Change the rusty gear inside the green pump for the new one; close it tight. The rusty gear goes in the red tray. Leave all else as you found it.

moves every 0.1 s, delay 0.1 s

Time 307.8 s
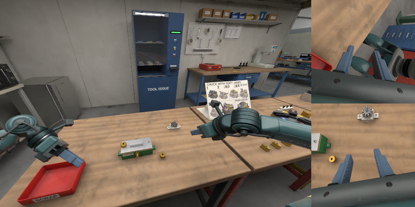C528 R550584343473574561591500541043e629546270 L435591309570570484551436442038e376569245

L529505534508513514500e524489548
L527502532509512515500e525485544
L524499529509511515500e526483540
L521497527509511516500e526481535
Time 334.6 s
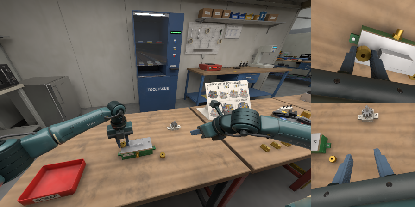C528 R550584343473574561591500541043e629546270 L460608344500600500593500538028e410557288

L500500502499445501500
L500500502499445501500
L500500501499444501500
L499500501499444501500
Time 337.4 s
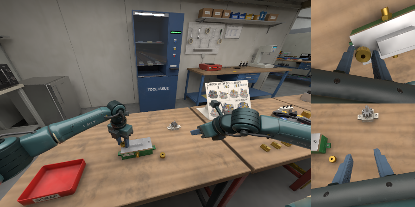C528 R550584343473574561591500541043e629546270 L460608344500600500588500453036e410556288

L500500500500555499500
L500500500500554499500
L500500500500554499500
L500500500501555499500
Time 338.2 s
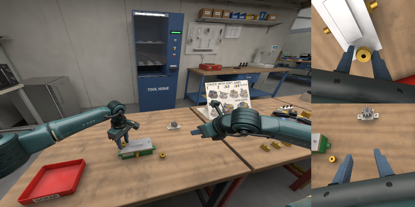C528 R550584343473574561591500541043e629546270 L460608344500600500447500415036e410553288

L500500500500554499500
L500500500500555500500
L500500500500555500500
L500500500500555499500
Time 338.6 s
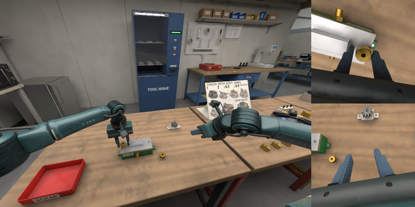C528 R550584343473574561591500541043e629546270 L460608344500600500402500481036e410552288

L500500500500551499464
L500500500500535500500
L500500500500517500500
L500500500
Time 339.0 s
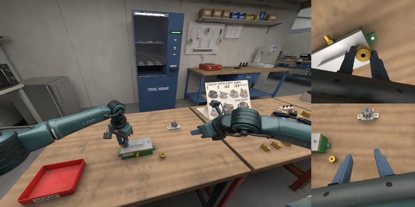C528 R550584343473574561591500541043e629546270 L460608344500600500412500548029e410551289

hold
hold
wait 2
L500500500500477500500
L500500500500454500500
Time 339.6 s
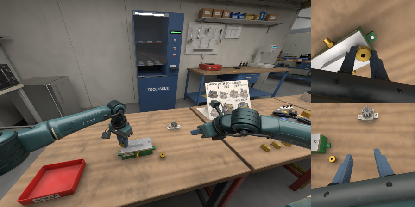C528 R550584343473574561591500541043e629546270 L460608344500600500415500552028e410551289

L500500500500445501500
L500500500500445501500
L500500500500445501500
L501500500500444501500
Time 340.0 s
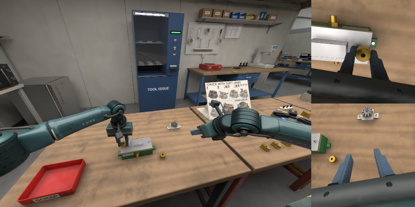C528 R550584343473574561591500541043e629546270 L460608344500600500402500481028e410552288

L501500500499444501500
L501500500499444501500
L501500500499444501500
L501500500499445501500
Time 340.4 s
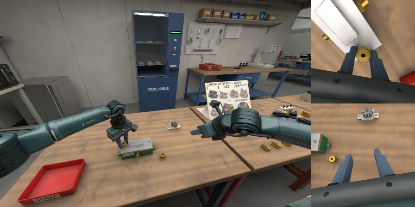C528 R550584343473574561591500541043e629546270 L459608344500600500448500414028e410553288

L501500501499445501500
L501500501499444501500
L501500501500444500500
L501500501500444500500
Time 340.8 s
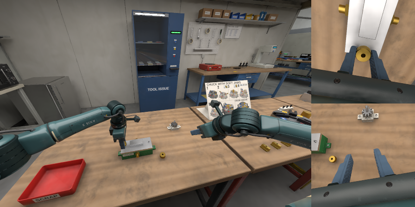C528 R550584343473574561591500541043e629546270 L459608344500600500528500404028e410554288

L501500501500444500500
L501500502500444500500
L501500502499444501500
L501500502499444501500
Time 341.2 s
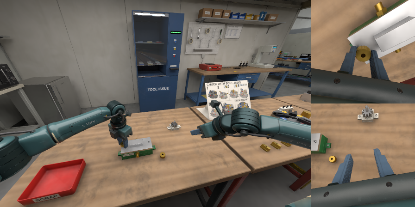C528 R550584343473574561591500541043e629546270 L459608344500600500590500457028e410555288

L501500502500444501500
L501500502500445501500
L500500502500445501500e503508500
L500500502500444501500
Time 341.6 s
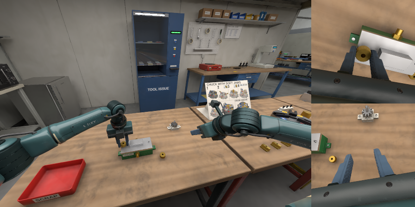C528 R550584343473574561591500541043e629546270 L460608344500600500593500537028e410557288

L500500502500444501500
L500500502500444502500
L500500501499444502500
L500500501499444501500
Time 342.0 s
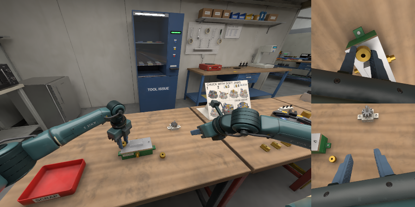C528 R550584343473574561591500541043e629546270 L460608344500600500535499594028e411560288

L500500501499444501500
L500500501499448501500
L500500501499467500500
hold
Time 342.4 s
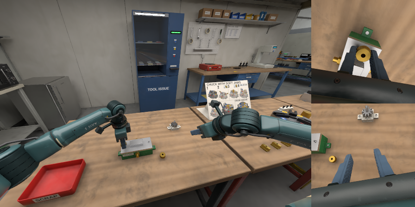C528 R550584343473574561591500541043e629546270 L460608344500600501456499590028e412562287

hold
hold
L500500500499503500510
L500500500499509500508
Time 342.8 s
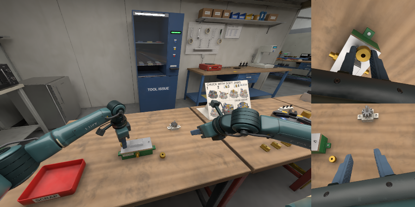C528 R550584343473574561591500541043e629546270 L460608344500600501447500585028e412563287

L500500500499527500500
L500500501500545499500
L500500501500553499500
L500500501500555500500
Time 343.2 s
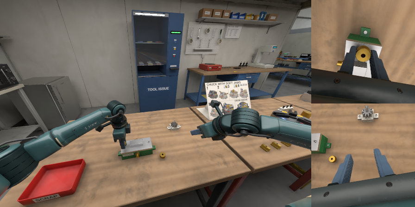C528 R550584343473574561591500541043e629546270 L460608344500600501492499600032e411561288

L499500500500555500500
L500500499500554499500
L500500500500554499500
L500500500500555500500
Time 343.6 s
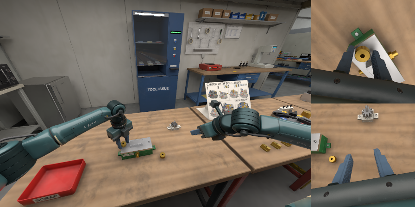C528 R550584343473574561591500541043e629546270 L460608344500600500567500574036e411559288

L500500500500555500500
L500500500500555499500
L500499500500555499500
L500500500501554500500
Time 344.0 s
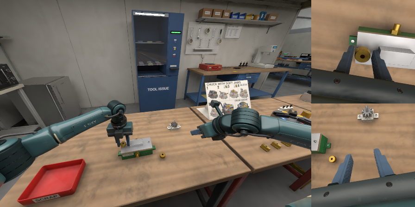C528 R550584343473574561591500541043e629546270 L460608344500600500600500501036e411557288

L500500500501554500500
L500500500500555499500
L500500500500555499500
L500500500500555499500
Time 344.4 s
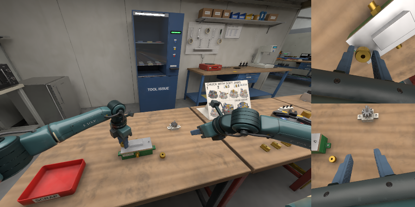C528 R550584343473574561591500541043e629546270 L460608344500600500569500428036e410555288

L500500500500555500500
L500500500500554500500
L500500500500554499500
L500500500500555499500
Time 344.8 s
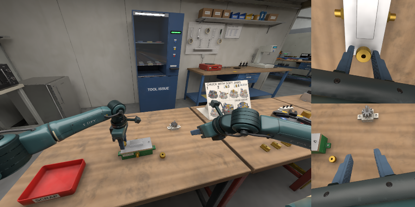C528 R550584343473574561591500541043e629546270 L460608344500600500495500400036e410554288

L500500500501555499500
L500500500500555499500
L500500500500554500500
L500500500500554500500
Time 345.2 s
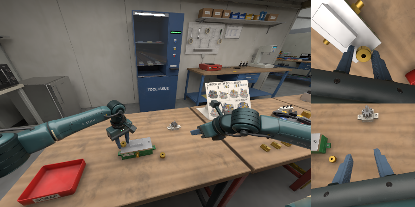C528 R550584343473574561591500541043e629546270 L460608344500600500424500435036e410553288

L500500500500555499500
L500500500500555499500
L500500500501554499500
L500500500501551500464
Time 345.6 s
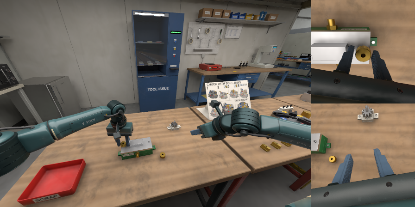C528 R550584343473574561591500541043e629546270 L460608344500600500401500511036e410552289

L500500500500535500500
L500500500500517500500
L500500500500506500500
hold
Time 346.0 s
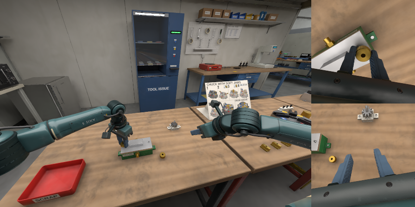C528 R550584343473574561591500541043e629546270 L460608344500600500415500552029e410551289

hold
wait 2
L500500500500477500500
L500500500500454500500
L500500500499445501500
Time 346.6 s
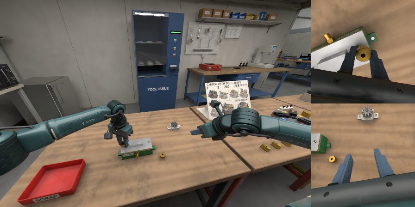C528 R550584343473574561591500541043e629546270 L460608344500600500405500532029e410551289

L500500500499444501500
L500500500500444500500
L501500500500445500500
L501500500500445501500
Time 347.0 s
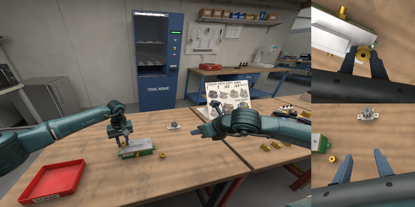C528 R550584343473574561591500541043e629546270 L459608344500600500413500452028e410552288

L501500500500444501500
L501500500500444501500
L501500500500445501500
L501500501499445500500
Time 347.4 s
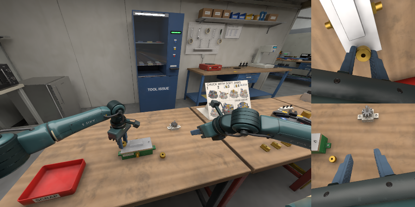C528 R550584343473574561591500541043e629546270 L459608344500600501477501403028e410553288

L501500501499444500500
L502500501499444501500
L502500501499444501500
L501500502500445500500
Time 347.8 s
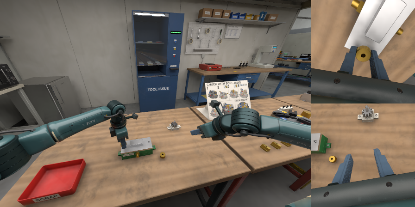C528 R550584343473574561591500541043e629546270 L459608344499600500556500417028e410554288

L501500502500445500500
L501499502500444500500
L501499502500444500500
L501498502500444501500
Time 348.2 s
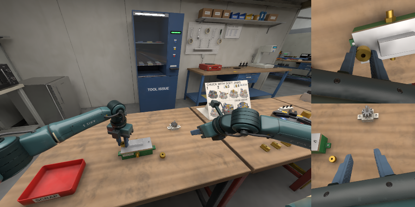C528 R550584343473574561591500541043e629546270 L459608344500600500599500485028e410556288

L501498502500444501500
L500497502500445501500
L500497502500445501500
L500497502500444501500e502505500
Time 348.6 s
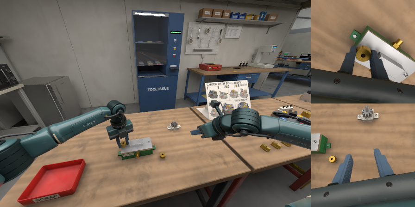C528 R550584343473574561591500541043e629546270 L460608344501600499578500563028e410557288

L500496502500444502500
L500496502500444502500
L500495502500444502500
L499495501499445501500
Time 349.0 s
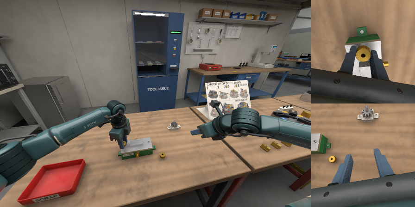C528 R550584343473574561591500541043e629546270 L460608344500600500506500600028e411560288

L500496501499449501500
L500500500500467500500
L500500500500488500500
hold
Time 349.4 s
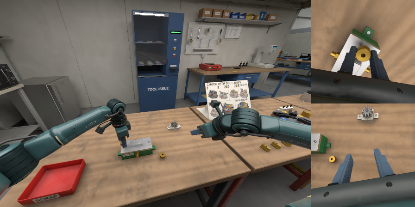C528 R550584343473574561591500541043e629546270 L460606344500600500448500586028e412561288

hold
L500496499500501500500
L499493498500503500500
L495494494500509500500
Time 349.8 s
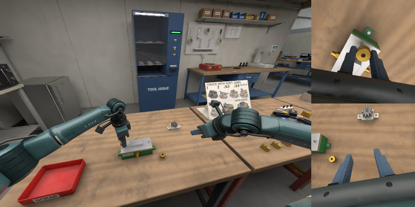C528 R550584343473574561591500541043e629546270 L460605344500600500449500586028e412560288

L492498488500516500500
L490500482500519500500
L488501479500520500500
L487504479500520499500
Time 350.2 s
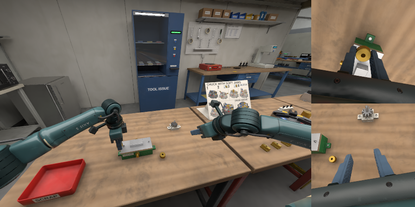C528 R550584343473574561591500541043e629546270 L456604338500600500471500596028e406560285

L488507480500519499500
L490512483500519500500
L492517487500519500500
L493520489499519500500
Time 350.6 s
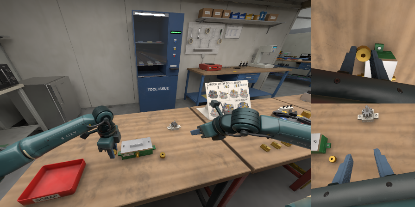C528 R550584343473574561591500541043e629546270 L451609330500600500500500600028e398562279

L494520490500519500500
L495519491500519500500
L496517493500519500500
L497513495500515500500
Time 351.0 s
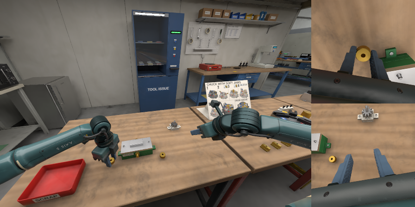C528 R550584343473574561591500541043e629546270 L449617326500600500529500596028e395565275

L499510497500509500500
L499508498500504500500
L499507499
L500505500
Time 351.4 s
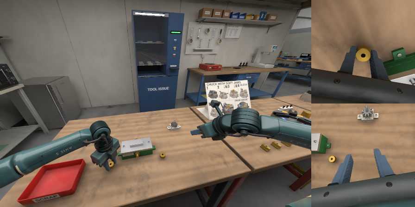C528 R550584343473574561591500541043e629546270 L448622325500600500540500592028e394567274

L500502501500500500500
hold
hold
L500501500500500500516
hold
